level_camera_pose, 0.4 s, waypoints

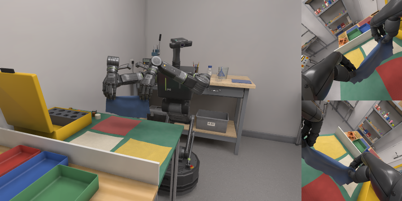R -207 297 1048, 0 100 -8, 4 -8 -100, 1, tips 16 44 122, 21 58 125, 5 60 124, -13 56 122, -27 57 109. L -43 297 1053, -15 99 -3, 27 7 96, 0, tips 15 -38 125, 21 -53 126, 4 -52 126, -13 -47 121, -27 -49 109. Base. Camera 1307, 1 29 96, 100 -2 0
R448574512500600492504492400001t500500500i500500500m500500500r500500500l500500500 L489574513485599497527507596000t500500500i500500500m500500500r500500500l500500500 B500500500

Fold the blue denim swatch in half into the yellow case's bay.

R448574512500600492504492400000t501512495i499489496m500498499 Lt502476491i499515494m501507497r500499500
